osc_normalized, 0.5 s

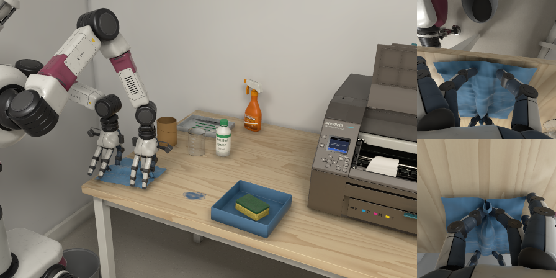R 492 -333 22, 0 0 -100, -99 -10 0, 0, tips 0 -9 146, 23 78 145, 0 7 148, -23 77 145. L 487 -176 18, 0 0 -100, 100 3 0, 34, tips 0 27 145, 23 -102 129, 0 -25 147, -23 -103 129. Camera -677 -1152 807, 81 41 -42, 45 -89 2

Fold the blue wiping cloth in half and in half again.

[0.000, 0.000, 0.000, 0.000, 0.000, 0.000, 1.00, 0.000, 0.000, 0.000, 0.000, 0.000, 0.000, 0.000, 0.000, 0.000, 0.000, 0.000, 0.000, 0.000, -0.001, -0.031, 0.000, 0.000, 0.000, 0.47, 0.000, 0.000, 0.000, 0.000, 0.000, 0.000, 0.000, 0.006, -0.004, 0.000, 0.000, 0.000]
